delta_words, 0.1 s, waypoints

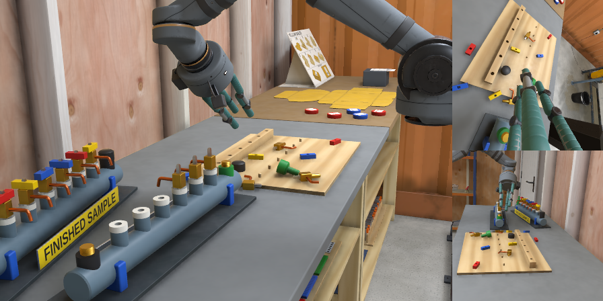R 22 235 1153, 39 68 62, 48 -73 49, 33. Base. Camera 397, -1 27 96, 100 2 0

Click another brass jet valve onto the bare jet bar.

R right 24 down 33 away 76 tipnear 7 ccw 14 tipright 15 B500500500
